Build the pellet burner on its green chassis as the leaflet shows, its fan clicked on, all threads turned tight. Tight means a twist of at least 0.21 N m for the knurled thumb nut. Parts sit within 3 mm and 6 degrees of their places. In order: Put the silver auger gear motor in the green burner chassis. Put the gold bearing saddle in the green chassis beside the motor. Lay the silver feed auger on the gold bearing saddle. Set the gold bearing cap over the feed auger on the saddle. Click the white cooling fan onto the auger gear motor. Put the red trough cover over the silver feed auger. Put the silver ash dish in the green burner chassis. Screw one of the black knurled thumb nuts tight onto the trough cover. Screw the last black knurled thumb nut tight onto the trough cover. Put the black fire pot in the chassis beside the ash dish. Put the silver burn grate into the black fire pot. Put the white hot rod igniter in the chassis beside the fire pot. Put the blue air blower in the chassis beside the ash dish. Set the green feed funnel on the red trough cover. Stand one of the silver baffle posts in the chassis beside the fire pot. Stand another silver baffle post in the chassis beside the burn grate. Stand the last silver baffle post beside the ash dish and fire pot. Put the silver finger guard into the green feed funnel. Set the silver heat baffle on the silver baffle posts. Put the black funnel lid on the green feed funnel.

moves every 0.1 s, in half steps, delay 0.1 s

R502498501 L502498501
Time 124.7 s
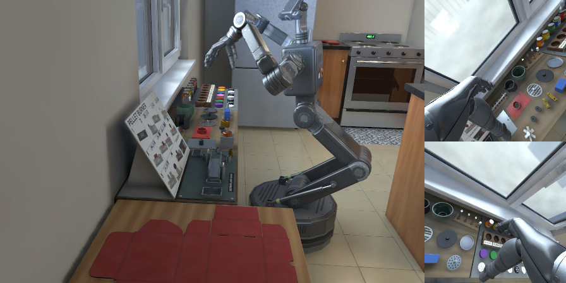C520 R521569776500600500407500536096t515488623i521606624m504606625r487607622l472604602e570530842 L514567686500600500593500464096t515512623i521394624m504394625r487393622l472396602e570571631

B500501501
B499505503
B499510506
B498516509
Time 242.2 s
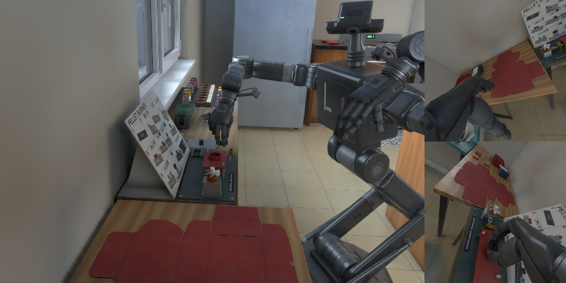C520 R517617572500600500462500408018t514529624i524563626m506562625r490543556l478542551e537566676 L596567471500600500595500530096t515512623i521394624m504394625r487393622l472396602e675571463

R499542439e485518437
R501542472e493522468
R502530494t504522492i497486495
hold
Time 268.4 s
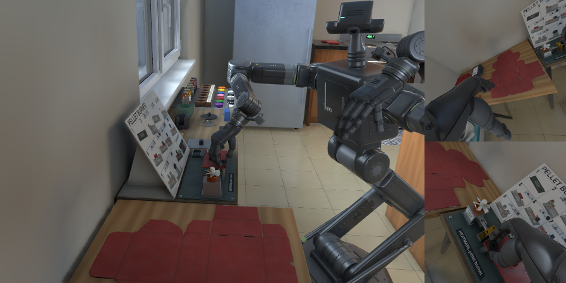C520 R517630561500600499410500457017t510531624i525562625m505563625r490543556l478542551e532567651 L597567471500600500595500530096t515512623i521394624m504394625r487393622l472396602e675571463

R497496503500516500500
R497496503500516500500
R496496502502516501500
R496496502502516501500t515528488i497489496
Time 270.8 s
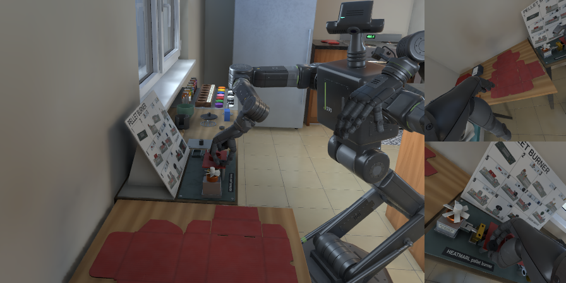C520 R517630561500600500402500520018t513530624i523563624m505562624r490543556l478542551e533570635 L597567471500600500595500530096t515512623i521394624m504394625r487393622l472396602e675571463

R496496502500516500500
R500498503500498500500t515530488m500489495
hold
hold
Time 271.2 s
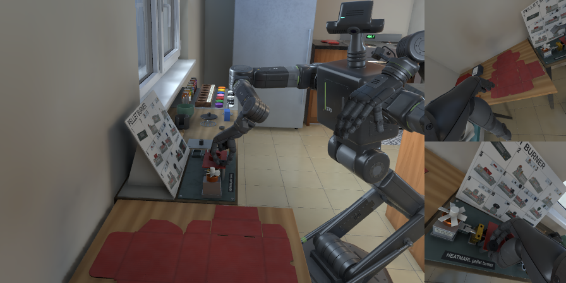C520 R517630561501600500403501523018t513530624i523564625m506562625r490543556l478542551e533570634 L596567471500600500595500530096t515512623i521394624m504394625r487393622l472396602e675571463

R499498502
hold
Rt510521493i499491498m500492497
R499500502t503506498i500497499m500497499
Rt500499500i500501500m500501500
Rt501499500i499502500m500501500
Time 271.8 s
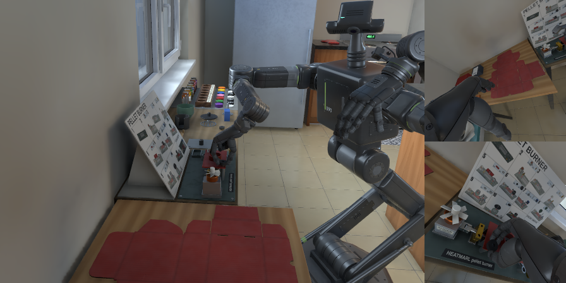C520 R517630562501600500403501523018t513530624i524564625m506563625r490543556l478542551e533570634 L597567471500600500595500530096t515512623i521394624m504394625r487393622l472396602e675571463

R500494503t502499500i499502500m500502500
R500474503t502499500i500503500m500503500
R499454510t502493500i500506500m500506500r500499502l500499501
R500438537500496500500t502492500i500507500m500507500r500499504l501498503
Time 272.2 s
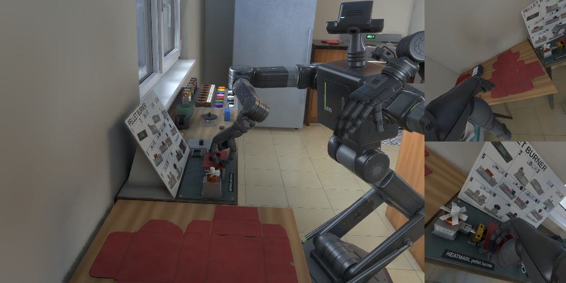C520 R517629561501600500403501523024t513526624i523566625m506565625r490543556l478542551e533570634 L596567471500600500595500530096t515512623i521394624m504394625r487393622l472396602e675571463

R503438571500492500500t501495500i500504500r500498507l501498506e495460574
R503454608500490500500t501499500r500499506l500499504e498466611
R504476632500488500500t500501500e505482639
R502492643500486500500r500500502l500500502e518496655
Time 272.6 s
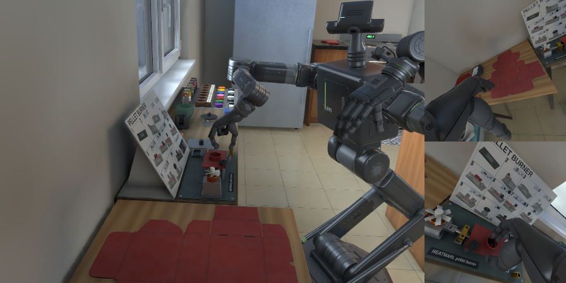C520 R517618573500600500402500519037t515520624i523572625m506572625r490540562l478540556e532563647 L596567470500600500595500530096t515512623i521394624m504394625r487393622l472396602e675571463

R502498643500484500500r500500502e535496656
R503498642500482500500r500500502
R504498643500482500500r500500502l501500501
R503500644501482498500
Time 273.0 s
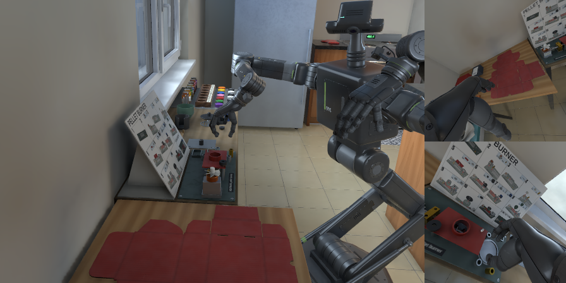C520 R517617601500600499400500508036t515521624i523572625m506572625r490540565l478540558e539562679 L596567471500600500595500530096t515512623i521394624m504394625r487393622l472396602e675571463

R500500645501480498500
R499498643500480500500l500499501
R500498645500480500500
R502498643500480500500
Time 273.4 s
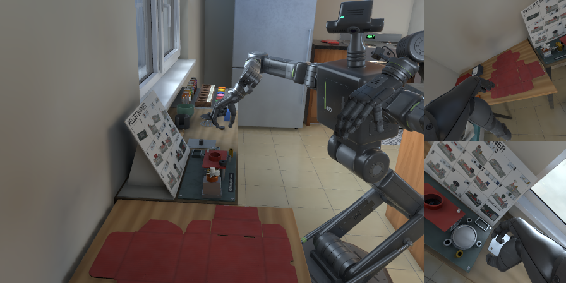C520 R517618629500600499400500495036t515521624i523572625m506572625r490540566l479539559e560566708 L597567471500600500595500530096t515512623i521394624m504394625r487393622l472396602e676571463

R502500643502478501500
R502500646502480501500e650520562
R502502646500480500500e635524542
R500504642500480500500
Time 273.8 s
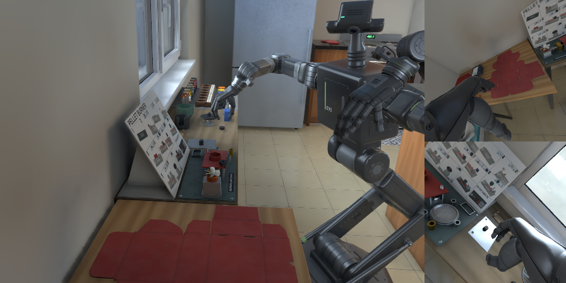C520 R518618661500600500402500479036t515521624i523572625m506572625r490540566l478539559e597571727 L597567471500600500595500530096t515512623i521394624m504394625r487393622l472396602e675571463

R500512639500482500500
R500530636502484501500
R500550626502484501500e558512502
R500572602502486501500
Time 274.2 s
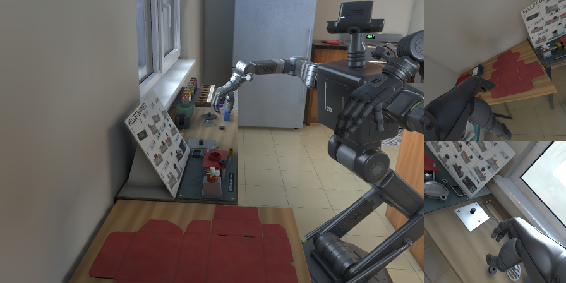C520 R519620685500600499405500469036t515521624i523572625m506572625r490540566l478539559e611572729 L597566471500600500595500530096t515512623i521394624m504394625r487393622l472396602e675571463

R499584572502488501500
R499582541503492500500
R499566517503494500500
R499536504
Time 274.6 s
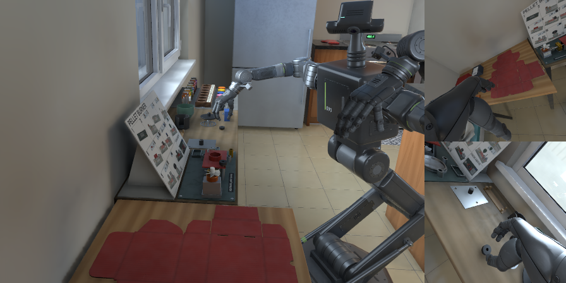C520 R519635701499600499408499462036t515521624i523572625m506572625r490540566l478539559e615574729 L597566471500600500595500530096t515512623i521394624m504394625r487393622l472396602e675571463

hold
R498500499500500500500
hold
hold
hold
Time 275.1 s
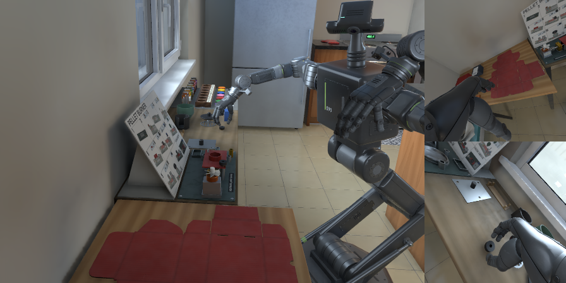C520 R519640702500600500408500461036t515521624i523572625m506572625r490540566l478539559e614573729 L597566471500600500595500530096t515512623i521394624m504394625r487393622l472396602e675571463

hold
hold
R497498495
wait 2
R498500499
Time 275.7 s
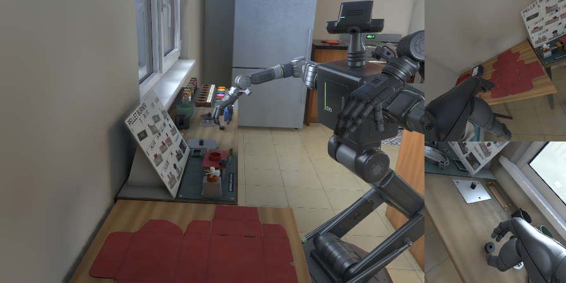C520 R518640701500600500408500461036t515521624i523572625m506572625r490540566l478539559e613573729 L597566471500600500595500530096t515512623i521394624m504394625r487393622l472396602e675571463

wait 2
R493508502
R489518504501498498500
R490528502
R494528500500498500500e487506500
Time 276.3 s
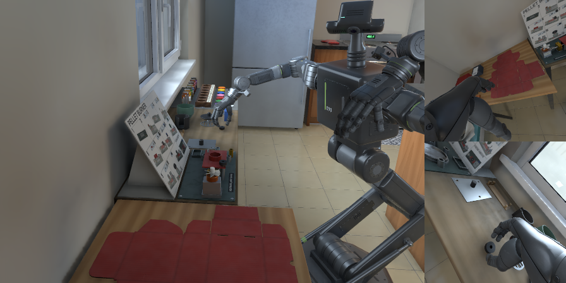C520 R517642702500600500408500460036t515521624i523572625m506572625r490540566l478539559e612573729 L597566471500600500595500530096t515512623i521394624m504394625r487393622l472396602e675571463

R500520500
hold
R500500500
hold
